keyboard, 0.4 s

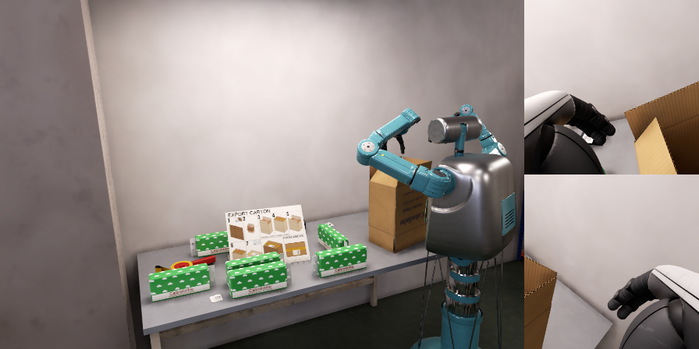R 1027 288 2087, -31 94 -16, -55 -4 84, 78, tips 15 0 125, 21 93 125, 4 93 125. L 663 289 1801, 23 94 27, 69 4 -72, 78, tips 16 0 124, 21 -93 125, 4 -93 125. Base. Camera 1607, -1 21 98, 100 5 0

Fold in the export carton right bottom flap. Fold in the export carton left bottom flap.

R> x1 B -44 -87 4.3
